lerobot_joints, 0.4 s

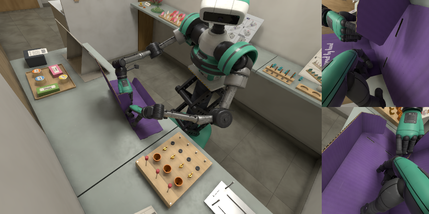R joints 58 18 -43 68 75 -81 -60, 561 -43 836, 1 0 -100, 0 100 0, 60, tips 15 -5 125, 13 96 126, 6 43 74, -10 40 66, -22 39 59. L joints 39 31 -30 88 70 -54 -87, 615 122 841, 64 -7 -77, 4 100 -6, 32, tips 16 -15 107, 16 -80 107, 7 -44 74, -10 -40 66, -22 -38 59. Torso joints 237. Base. Camera 779 671 1574, -37 -57 -73, -89 45 11
{"right_j1.pos": 58.4, "right_j2.pos": 17.8, "right_j3.pos": -42.7, "right_j4.pos": 67.9, "right_j5.pos": 74.8, "right_j6.pos": -81.1, "right_j7.pos": -60.3, "right_grip.pos": 63, "right_thumb_x.pos": 15.3, "right_thumb_y.pos": -5.1, "right_thumb_z.pos": 124.5, "right_index_x.pos": 12.9, "right_index_y.pos": 96.5, "right_index_z.pos": 125.8, "right_middle_x.pos": 6.1, "right_middle_y.pos": 43.4, "right_middle_z.pos": 74.0, "right_ring_x.pos": -10.3, "right_ring_y.pos": 40.3, "right_ring_z.pos": 65.6, "right_little_x.pos": -21.6, "right_little_y.pos": 39.5, "right_little_z.pos": 59.4, "left_j1.pos": 39.1, "left_j2.pos": 31.0, "left_j3.pos": -30.2, "left_j4.pos": 88.0, "left_j5.pos": 69.9, "left_j6.pos": -54.4, "left_j7.pos": -86.7, "left_grip.pos": 33, "left_thumb_x.pos": 15.6, "left_thumb_y.pos": -15.2, "left_thumb_z.pos": 107.4, "left_index_x.pos": 16.0, "left_index_y.pos": -79.8, "left_index_z.pos": 106.7, "left_middle_x.pos": 6.6, "left_middle_y.pos": -43.8, "left_middle_z.pos": 74.4, "left_ring_x.pos": -9.9, "left_ring_y.pos": -40.2, "left_ring_z.pos": 66.1, "left_little_x.pos": -21.5, "left_little_y.pos": -38.5, "left_little_z.pos": 59.1, "t1.pos": 237.0, "forward.pos": 0.0, "left.pos": 0.0, "turn_left.pos": 0.0}

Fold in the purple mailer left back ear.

{"right_j1.pos": 57.8, "right_j2.pos": 17.6, "right_j3.pos": -43.0, "right_j4.pos": 67.3, "right_j5.pos": 74.5, "right_j6.pos": -80.4, "right_j7.pos": -60.6, "right_grip.pos": 47, "right_thumb_x.pos": 15.3, "right_thumb_y.pos": 2.0, "right_thumb_z.pos": 125.5, "right_index_x.pos": 14.5, "right_index_y.pos": 98.3, "right_index_z.pos": 124.9, "right_middle_x.pos": 6.1, "right_middle_y.pos": 43.5, "right_middle_z.pos": 73.9, "right_ring_x.pos": -10.5, "right_ring_y.pos": 40.4, "right_ring_z.pos": 64.9, "right_little_x.pos": -21.2, "right_little_y.pos": 39.5, "right_little_z.pos": 58.9, "left_j1.pos": 37.9, "left_j2.pos": 32.9, "left_j3.pos": -29.6, "left_j4.pos": 90.2, "left_j5.pos": 70.4, "left_j6.pos": -55.0, "left_j7.pos": -86.0, "left_grip.pos": 33, "left_thumb_x.pos": 15.6, "left_thumb_y.pos": -14.8, "left_thumb_z.pos": 107.4, "left_index_x.pos": 15.1, "left_index_y.pos": -79.7, "left_index_z.pos": 107.6, "left_middle_x.pos": 6.4, "left_middle_y.pos": -43.7, "left_middle_z.pos": 74.5, "left_ring_x.pos": -9.9, "left_ring_y.pos": -39.9, "left_ring_z.pos": 66.0, "left_little_x.pos": -21.3, "left_little_y.pos": -38.9, "left_little_z.pos": 59.8, "t1.pos": 236.5, "forward.pos": 0.0, "left.pos": 0.1, "turn_left.pos": 0.0}
